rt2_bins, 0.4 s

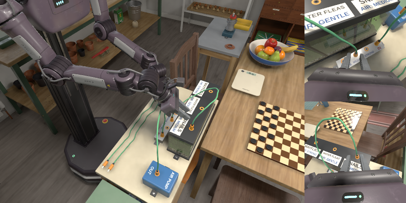R 670 -43 233, 62 29 -73, 41 -91 0, 28. L 562 66 69, 55 -36 -76, -54 -84 0, 28. Base. Camera 807 -545 835, -34 60 -73, 87 49 -1

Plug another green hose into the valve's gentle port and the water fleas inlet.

0 89 133 161 108 172 113 189 110 144 157 157 172 135 190 128 128 128
